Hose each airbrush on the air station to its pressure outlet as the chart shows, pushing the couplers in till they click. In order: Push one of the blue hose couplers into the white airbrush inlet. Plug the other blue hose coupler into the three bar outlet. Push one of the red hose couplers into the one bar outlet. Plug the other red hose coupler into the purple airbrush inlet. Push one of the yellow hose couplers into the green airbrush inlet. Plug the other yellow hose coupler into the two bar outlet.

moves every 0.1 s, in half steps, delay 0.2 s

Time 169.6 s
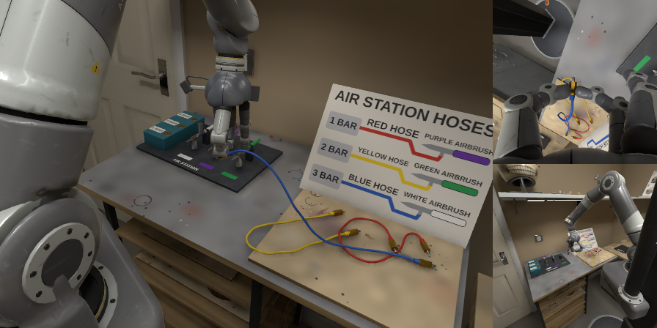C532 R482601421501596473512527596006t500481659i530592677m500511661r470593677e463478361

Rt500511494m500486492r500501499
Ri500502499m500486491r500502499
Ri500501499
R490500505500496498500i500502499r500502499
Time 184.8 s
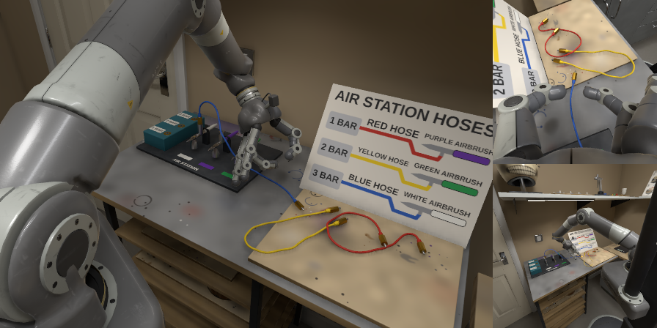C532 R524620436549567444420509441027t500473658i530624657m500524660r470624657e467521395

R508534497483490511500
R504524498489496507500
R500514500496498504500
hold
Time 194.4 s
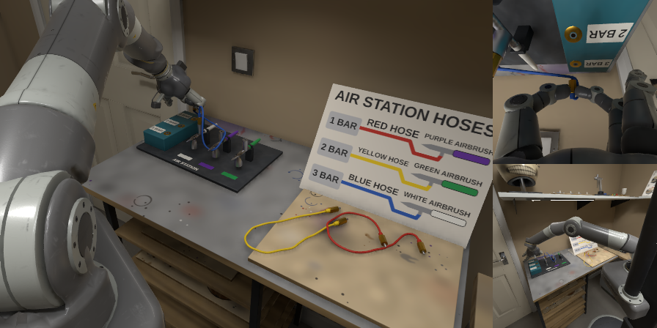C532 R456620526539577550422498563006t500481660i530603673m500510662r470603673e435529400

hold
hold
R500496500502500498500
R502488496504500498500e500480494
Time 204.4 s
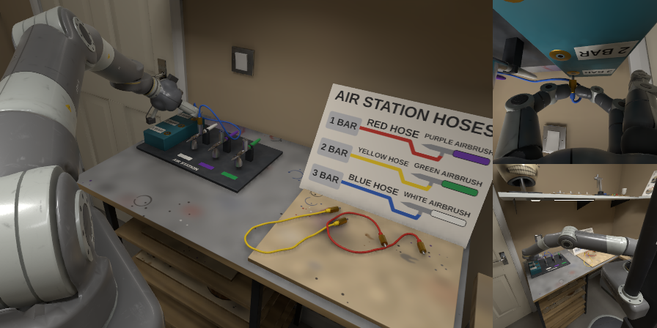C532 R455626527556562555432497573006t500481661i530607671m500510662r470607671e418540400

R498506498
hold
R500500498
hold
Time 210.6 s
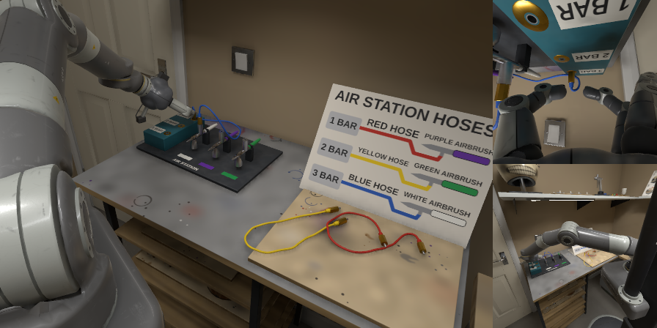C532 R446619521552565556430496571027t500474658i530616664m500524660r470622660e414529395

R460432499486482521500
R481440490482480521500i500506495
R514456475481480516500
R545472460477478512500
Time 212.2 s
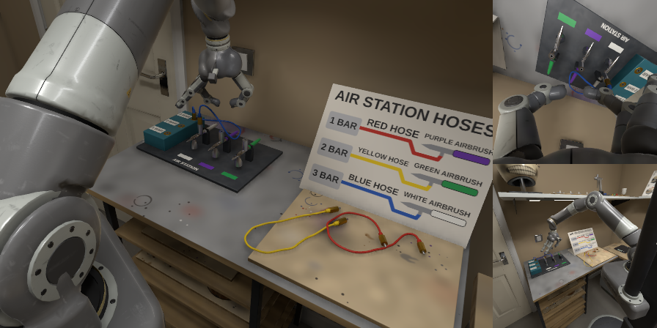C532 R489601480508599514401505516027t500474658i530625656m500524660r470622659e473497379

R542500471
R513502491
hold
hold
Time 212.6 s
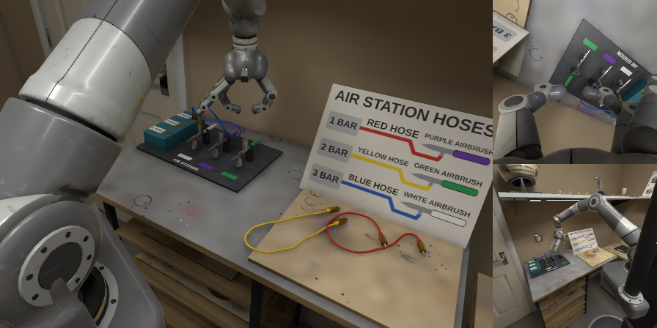C532 R499601473505600504400505508027t500474658i530625657m500524660r470622659e478499378

hold
R540500473488490501500
R577498448478480502500
R593498437476478504500
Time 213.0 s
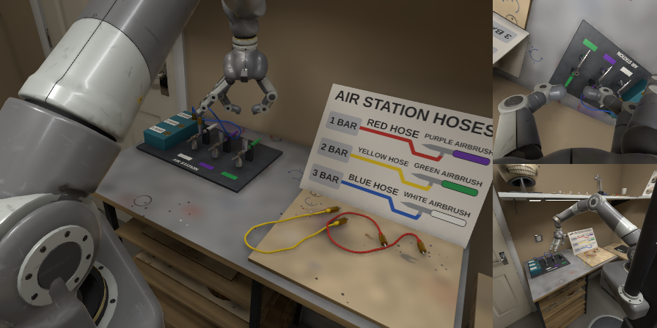C532 R502601471505600500400505504027t500474658i530625657m500524660r470622659e480501379

R594498435474478502500
R589498437474478502500
R587500439474480502500
R590502435476482502500
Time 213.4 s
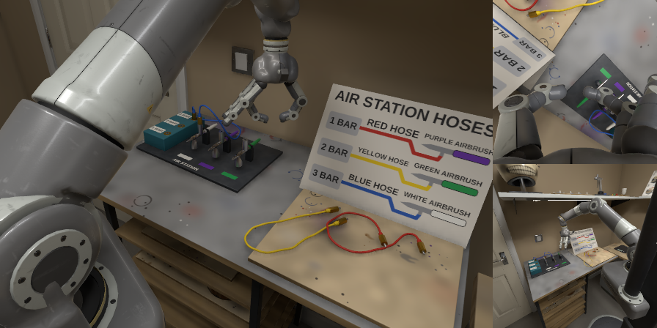C532 R522600457504598483401502486027t500474658i530625657m500524660r470622659e487506379

R588506435480484502500
R584512433486488501500
R578522430
R574530428502502498500
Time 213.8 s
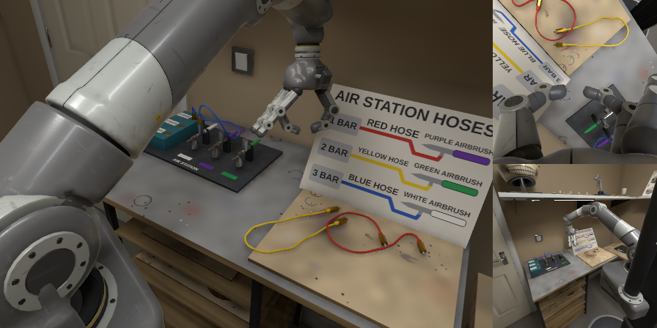C532 R541602442505595470403497474027t500474658i530625657m500524660r470622659e494511378

R570536426508506497500
R568538425510506497500
R566538427512506497500
R566540427512508497500
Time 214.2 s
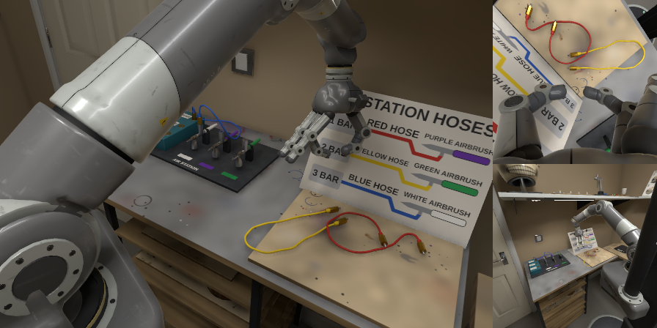C532 R557609426506596473403500477027t500474658i530625657m500524660r470622659e502506368

R568538427512508499500
R564542433510504501500
R555546440508502501500
R542546455502500502500
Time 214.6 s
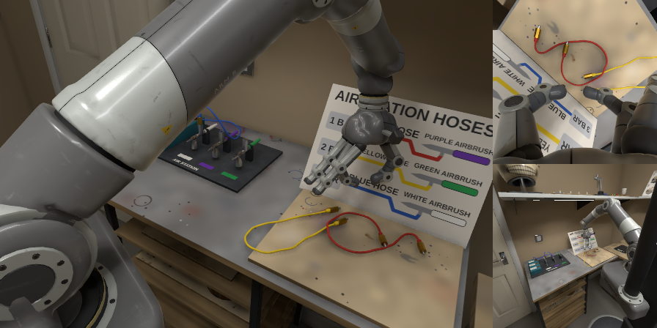C532 R571619411506598481402502482027t500474658i530625657m500524660r470622659e510505357

R529542470498496504500
R515534485496494506500
R506524495496494506500
R502512500
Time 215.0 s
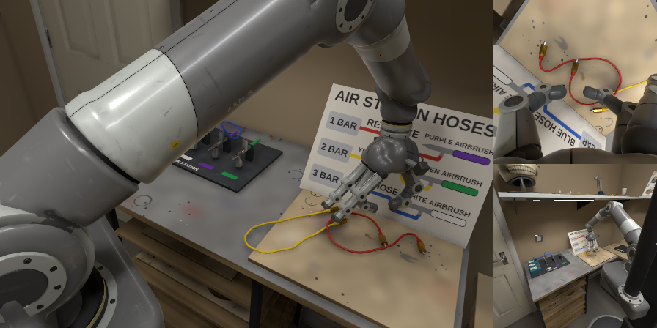C532 R578628403503598481402499480027t500474658i530625657m500524660r470622659e516511355

hold
hold
hold
hold
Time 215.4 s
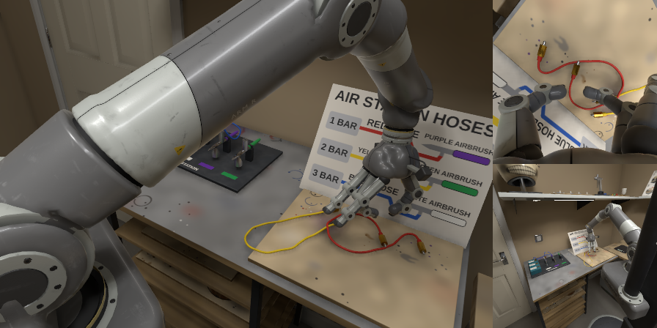C532 R578629403502598480402497478027t500474658i530625657m500524660r470622659e517513356

hold
hold
R498500500
hold
R500500502
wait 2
R501512492
R501528484
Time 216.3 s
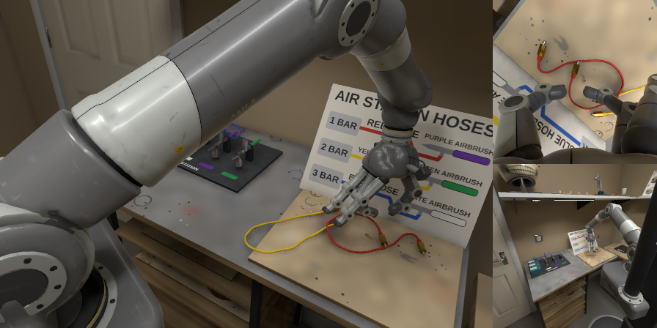C532 R578630404502598480402497478027t500474658i530625657m500524660r470622659e517513356

R502544478
R502550476
R499546482
R499534490
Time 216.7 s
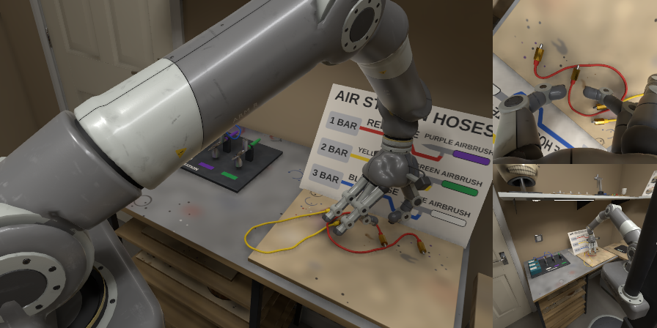C532 R578637400502598480402497479027t500474658i530625657m500524660r470622659e519516355

R500522496
R500514496498500500500r500504496
R500508498r500504496
Rr500503497
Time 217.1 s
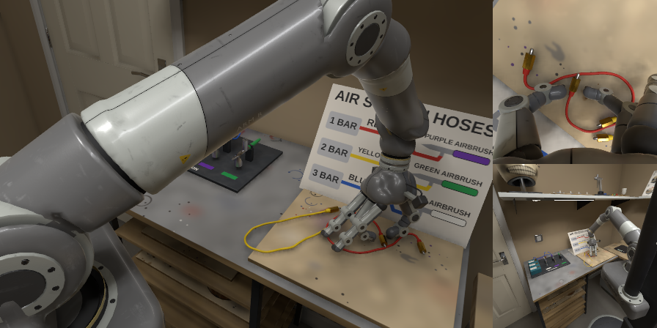C532 R578643398501598480402497479027t500474658i530625657m500524660r470623658e520519355

hold
Rr500504496
Rt500504500m500495499r500502498
Rr500500499
Rm500495500
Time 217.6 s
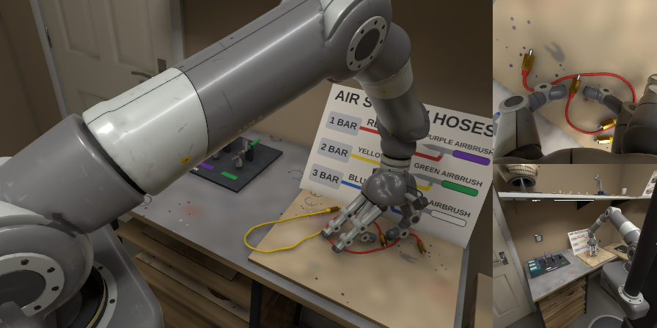C532 R579644398501598479402496479027t500474658i530625657m500524660r470625657e521519355

Rt500503500m500495500
Rt500503500m500495500r500501499
Rt500503500m500495500
Rt500504500m500495500
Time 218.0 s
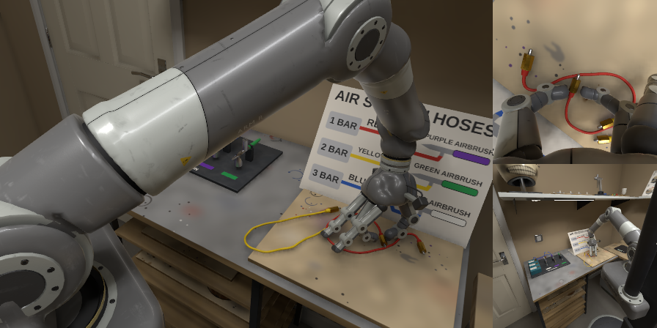C532 R578644398500598479402496479016t500478658i530625657m500518660r470623658e521519355

Rt500504500m500495500
Rt500505497i500497503m500490494r500499501
Rt500512493i500493506m500479487r500496504
Rt500518489i500493506m500472480r500492507
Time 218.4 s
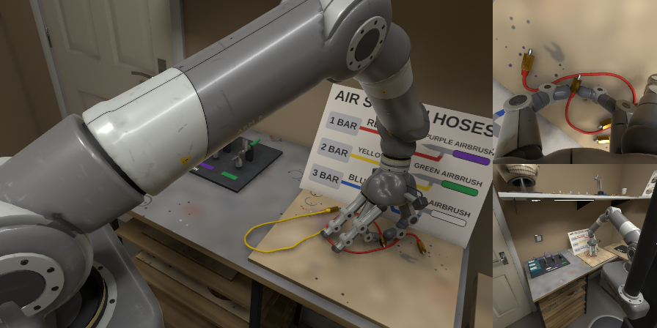C532 R578644398501598479402496479010t500481658i530625657m500514661r470624658e521519355

R500496500t500517490i500492506m500473481r500490508
R502490500i500492506m500473481
R502480500i500492506r500491507
R502474500i500492505m500472481r500492506
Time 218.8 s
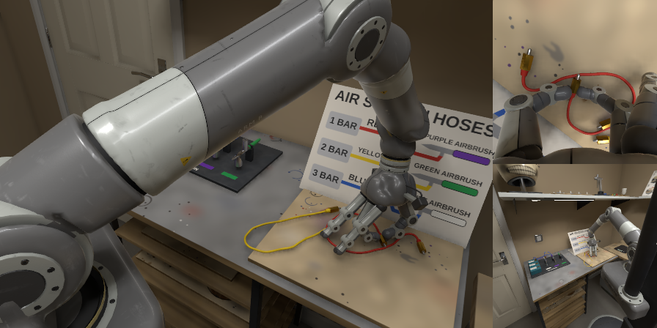C532 R578643398500598479402496479007t500483656i530616664m500513660r470620661e520519355

R500472500t500515492i500492505m500474483r500492506
R500476500500500498500t500512494i500492505m500478487r500492505
R500484500t500509496i500492505m500483491r500492505
Rt500508497i500492504m500485492r500492505
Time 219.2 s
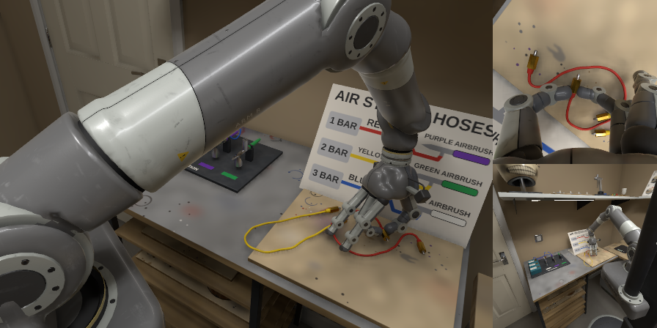C532 R578638398502598479402497478007t500483657i530606671m500513660r470611668e519515354

Ri500496502r500493504
Ri500498501r500496502
R500502500500498500500i500498501
R500508500500490500500i500498500r500498500
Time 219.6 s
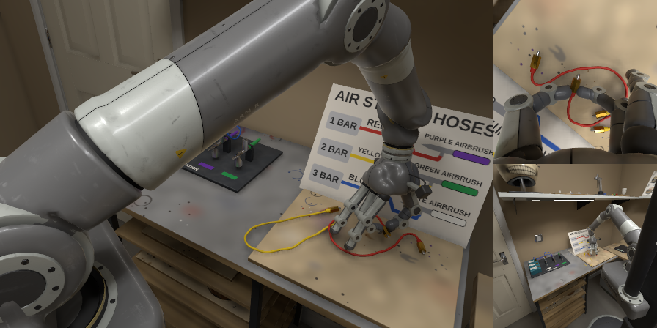C532 R578637398502598479402498478008t500482658i530598675m500513661r470601674e519514354

R500518500500480500500
R500526502500472500500i500499500r500497501
R498528502500472500500t500509495i500499501m500484490r500496502
R498522500500480500500t500511494m500481489
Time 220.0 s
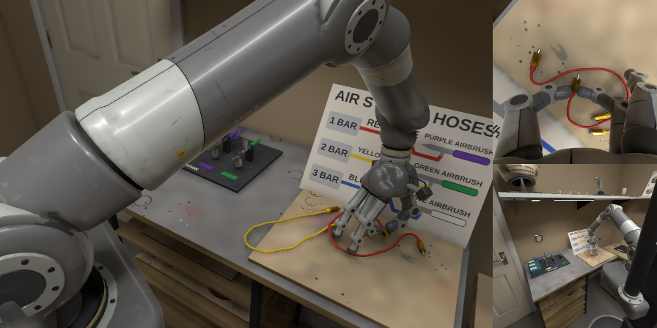C532 R578639398504598479405498468008t500482658i530596676m500513661r470598675e519515354

R498524494t500513493m500479487
R500522494t500514492i500499500m500476485
Rt500516491m500474482
Rt500517490m500472480
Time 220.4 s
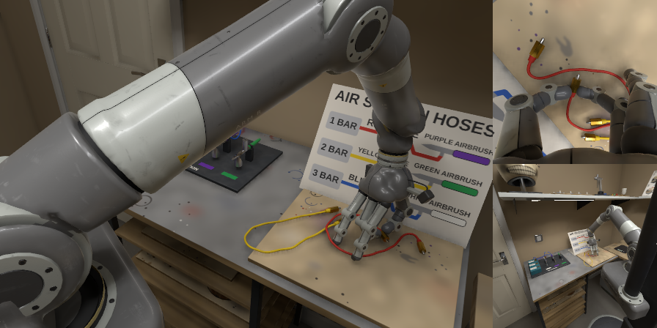C532 R578641399503598480409494458007t500483657i530595677m500513661r470601673e520517354

hold
Rt500513493m500478486r500495502
Rt500504498m500492496r500498501
Rt500499500m500501500r500500501
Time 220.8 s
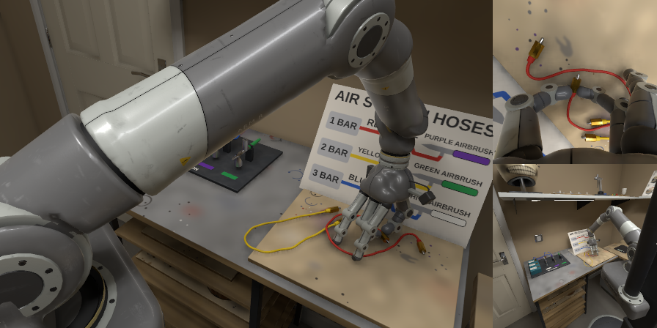C532 R578642399502598480409493458006t500483657i530594676m500513661r470601673e521518354

Rt500498500m500502500r500500501
Rt500497499m500503499
Rt500495500m500504500r500497502
Rt500493500i500514493m500509499r500506496
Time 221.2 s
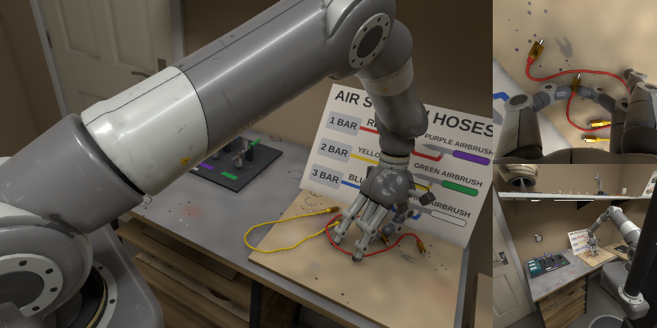C532 R578642399503598480409494458010t500481658i530594676m500515661r470605671e521518354

Rt500495500i500520489r500512492
Ri500522486m500505499r500514490
Ri500515489m500501500r500511492
Ri500511492r500511490
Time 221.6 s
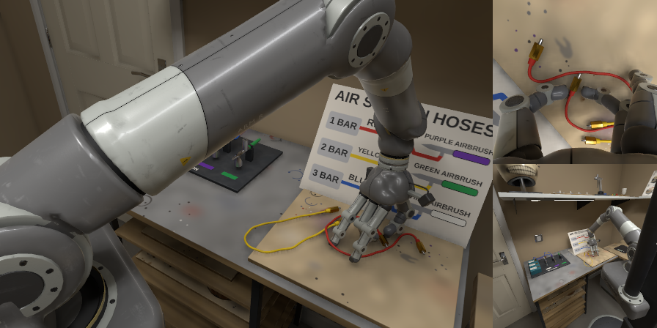C532 R578643398504598480410495458024t500475657i530610669m500523660r470615665e520518354

Rt500500501i500507495r500510490
Rr500504496
Ri500501499r500499501
Ri500501499r500497503
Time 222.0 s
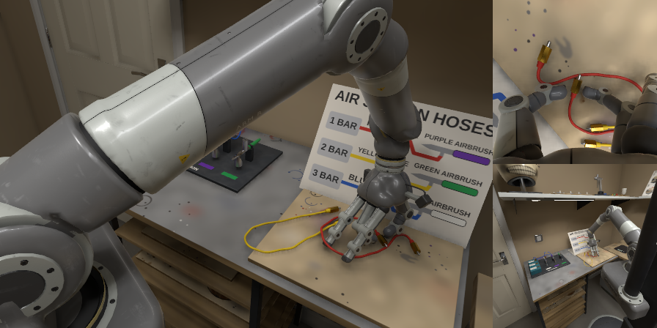C532 R578644398506598480410497457025t500475657i530624658m500523660r470628654e520517354

Rr500497503
Ri500503497
hold
hold
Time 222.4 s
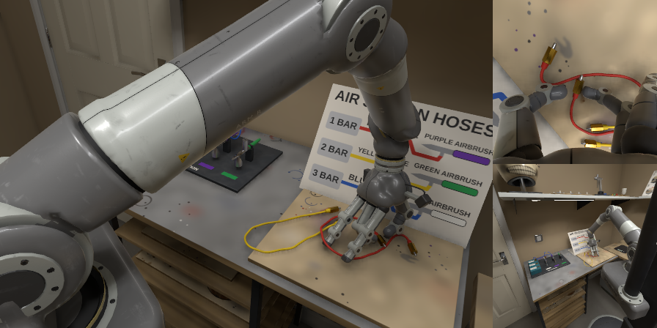C532 R578644398507598480410497457025t500475658i530623659m500523660r470625656e520516354

hold
Rt500499501
R500496498500508500500
R498492496500516500500
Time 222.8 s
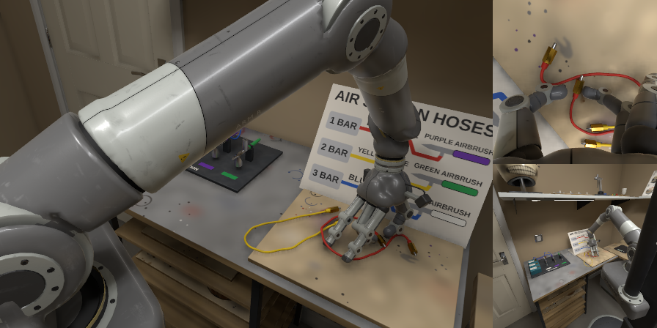C532 R578644398507598480410498457025t500475658i530622659m500523660r470624657e520516355

R496488496500524500500
R494488496500528500500t500500499
R496498498500522500500
R498512498500512500500
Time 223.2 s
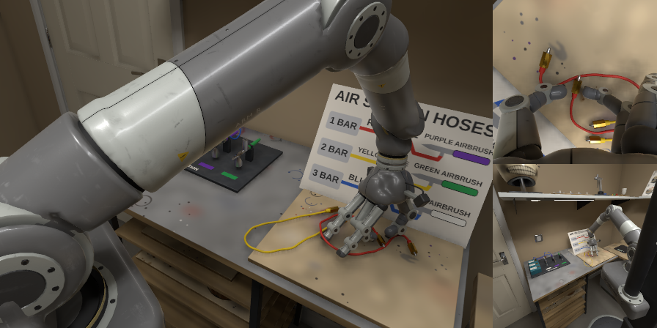C532 R577641397504598479404498473025t500474658i530622659m500523660r470624657e519516354

R498516498
R500512500
R498508500
Rt500500501
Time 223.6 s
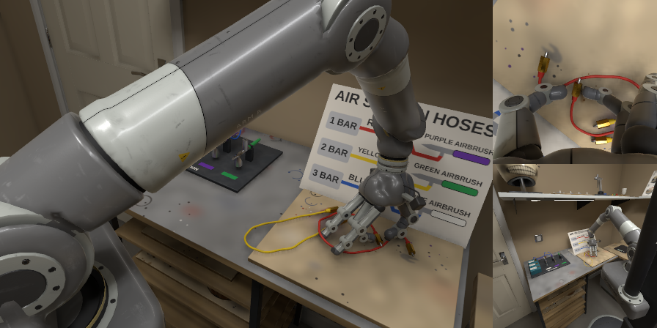C532 R577643397503598479402498478025t500475657i530622659m500523660r470624657e520517355

hold
hold
R494502502t500499502
R492502503
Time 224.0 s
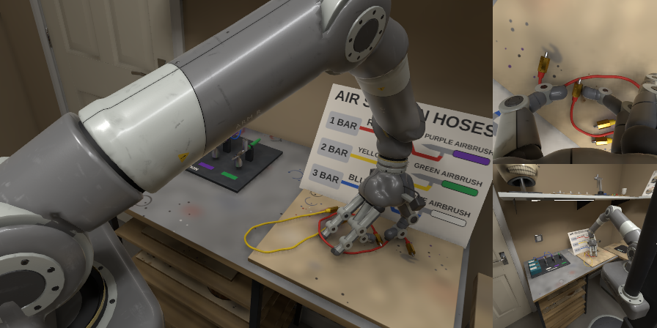C532 R577643397503598479402499478025t500475657i530622659m500523660r470624657e520517355

R492506503
R492510503
R492512503
hold
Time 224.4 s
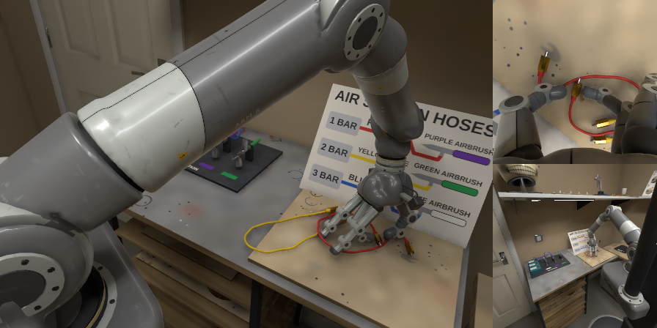C532 R577643397503598479402499479026t500474658i530622659m500523660r470624657e519516355

Rt500501502
hold
R494510503500498504500t500500501i500502498m500496500
Rm500495500
Rm500495500
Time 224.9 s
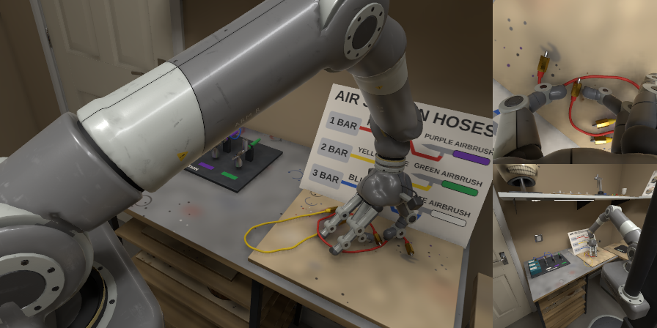C532 R577643397504598479402499479025t500474658i530622659m500522660r470624657e519516355

Rt500500501i500503497m500495500
Rm500495500
Rm500495500
Rt500505499i500503498m500494497r500498502
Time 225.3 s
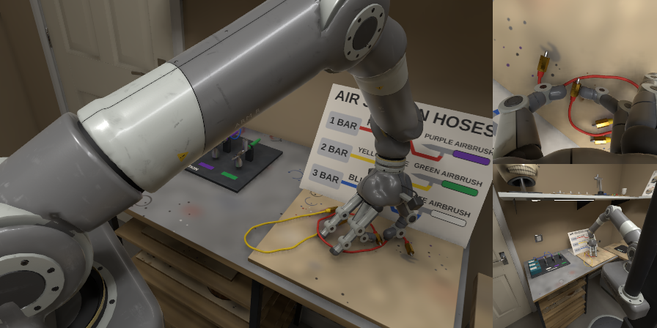C532 R577643398503598479402499479019t500474657i530621660m500516660r470624657e519517355

Rt500512496i500499500m500485491r500493506
Rt500518492i500496503m500477485r500493506
Ri500492506m500481488r500492506
Rt500515494i500492506m500480488r500492506
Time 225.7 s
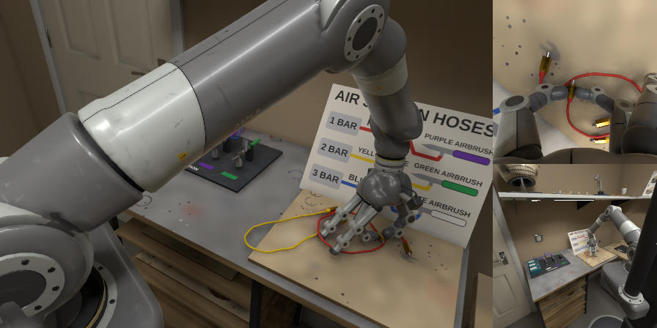C532 R576644398503598479402498478008t500479656i530619661m500510657r470622659e519517355

R496502500t500515494i500492506m500479487
R496496500t500516493i500492505m500477485r500492506
R498486500t500516492i500492505m500475483r500492506
R500476500t500517491i500492505m500474482r500492506
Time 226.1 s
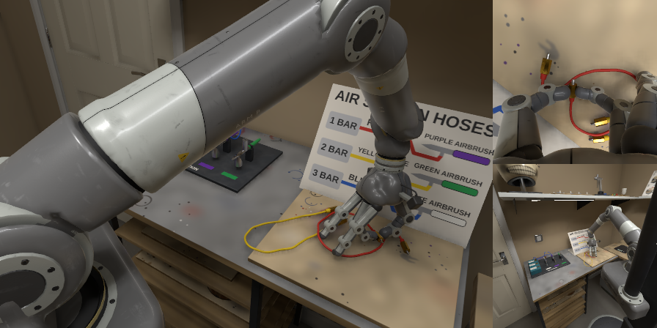C532 R576643398502598479403497478006t500481656i530610668m500511659r470618662e519517355

R500472500i500492505m500473481r500492505
R500476500i500493504r500492505
R500486500i500496502r500492505
Ri500498501r500492505
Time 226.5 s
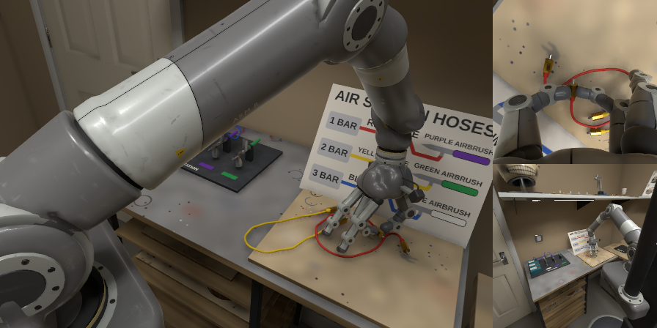C532 R576638398502598479403498478006t500482657i530600674m500511660r470608670e518513354

R500500500i500498501r500491504
hold
R500498500r500495502
R500486500
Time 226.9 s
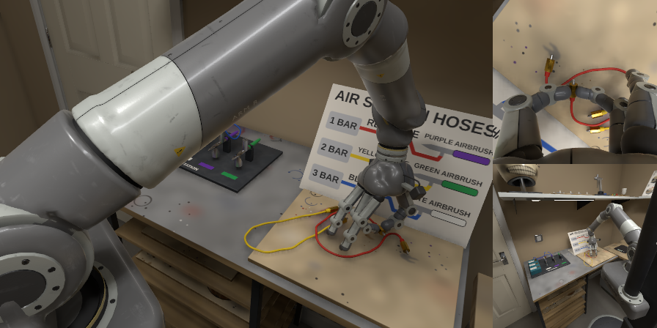C532 R576637398502598479403498478006t500482657i530598675m500511660r470597675e518513354

R498470500
R490452499500502500500
R478440496498504498500
R454440494496506496500
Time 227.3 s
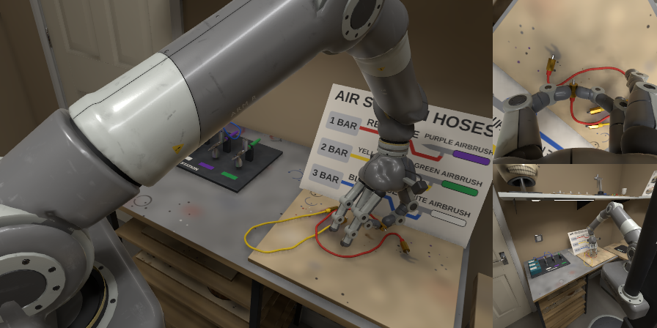C532 R575631398502598479402498478006t500482657i530597676m500511660r470595676e516509353

R430448492495510494500
R410456491491514491500
R403460488491516491500
R399462488491516491500
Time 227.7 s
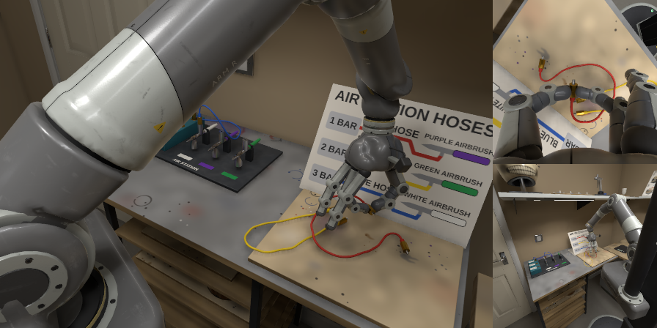C532 R561619396506597475401502486006t500482657i530597676m500511660r470595676e505495352

R399464488489516491500
R397464489489514491500
R397464489491514491500
R397462487491516491500
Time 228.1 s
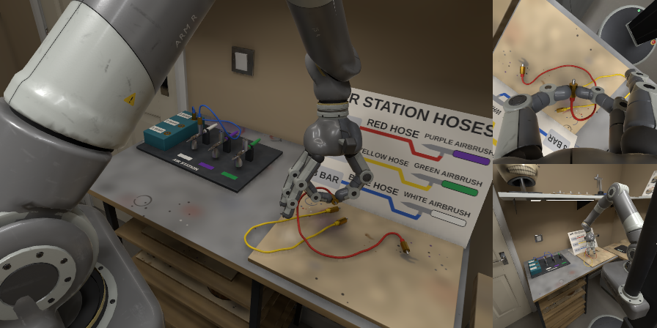C532 R539611394510594468401510496006t500482657i530597676m500511660r470595676e490483351

R399464488491516491500
R398466494491516491500
R400470502493516493500
R402478516498516494500
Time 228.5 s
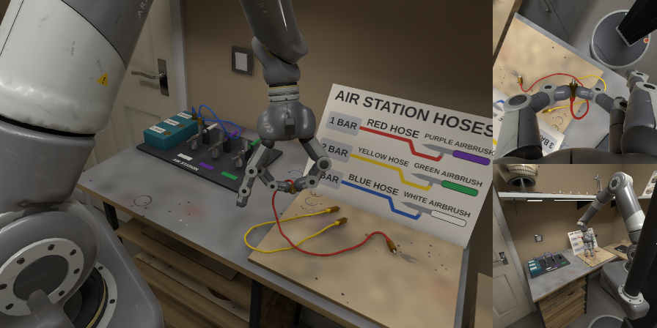C532 R516603391514591462402518507006t500482657i530597676m500511660r470595676e476475349

R403488530505516492500
R406496544511514493500
R407500553512512495500
R409502555514512495500
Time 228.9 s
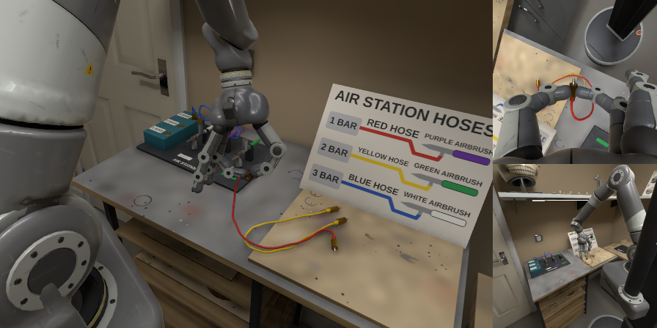C532 R495600397515592464405524519006t500482657i530597676m500511660r470595676e467472349

R409502557516514495500
R409502557517514493500
R407500557517512493500
R407500557516512495500
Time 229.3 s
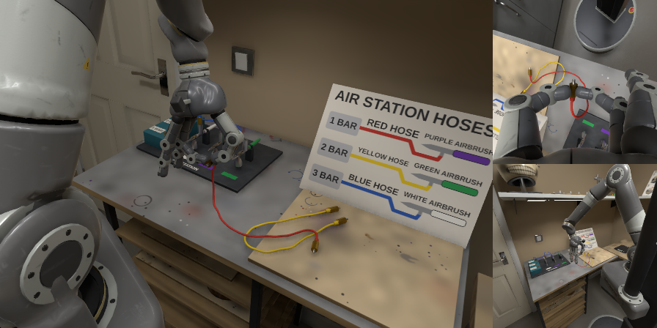C532 R475600410517595472409526532006t500482657i530597676m500511660r470595676e461473352

R414502551514512495500
R447502530
R483500509504502500500
hold
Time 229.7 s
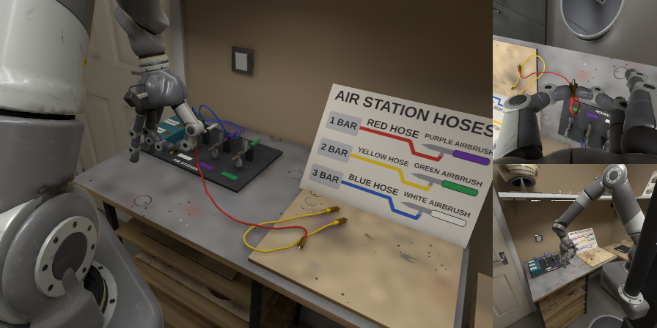C532 R457601421520596480413527541006t500482657i530597676m500511660r470595676e455474357

R504498498
hold
hold
R462500523506504497500
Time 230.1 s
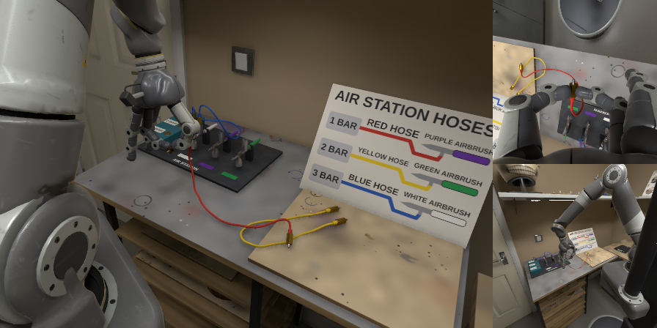C532 R457601421519596481413525542006t500482657i530597676m500511660r470595676e456474356

R422502548515510493500
R403504558517512491500
R405504558515512493500
R415502557517512493500
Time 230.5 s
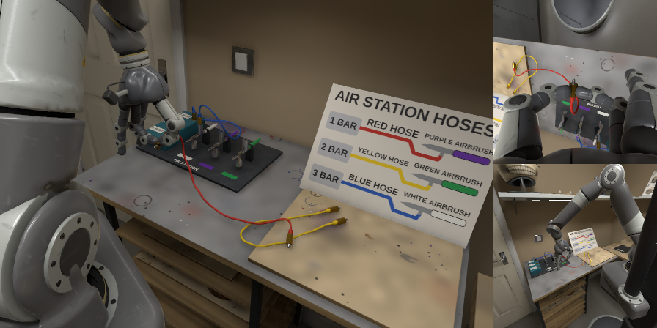C532 R444601429522597487417526549006t500482657i530597676m500511660r470595676e450476361

R425502562519512492500
R444504570521508490500
R471508580521504488500
R503510591523502486500
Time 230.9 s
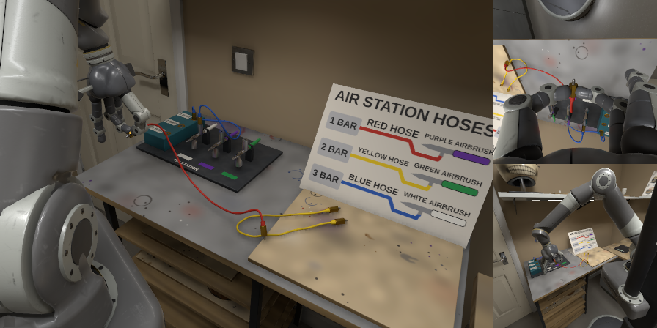C532 R428602444528596497423524559006t500482657i530597676m500511660r470595676e441482369

R522512598527500484500
R528514601528498482500
R528514601528498482500
R530514603528496482500
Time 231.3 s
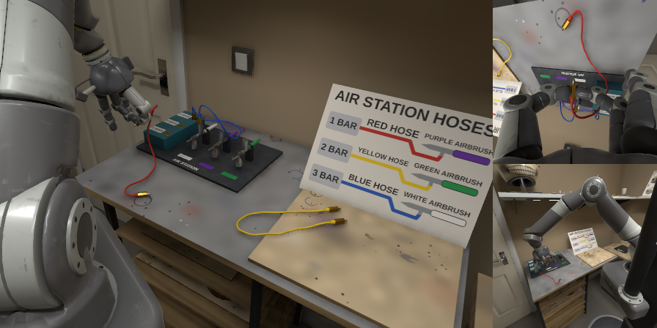C532 R431605465539591513427522564006t500482657i530597676m500511660r470595676e434490377

R532512603528496480500
R530514601528498480500
R526516596530498482500
R523526580529502484500
